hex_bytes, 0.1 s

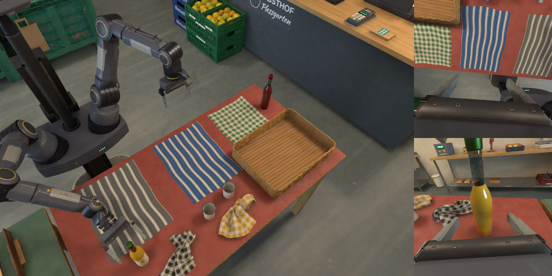R -304 1110 285, 69 42 -59, -65 0 -76, 110. L -137 832 825, 0 100 0, -78 0 -62, 110. Base. Camera 1216, -1 80 59, 100 1 0

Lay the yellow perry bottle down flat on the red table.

8007F8875800800800000800800800800800800000800800800
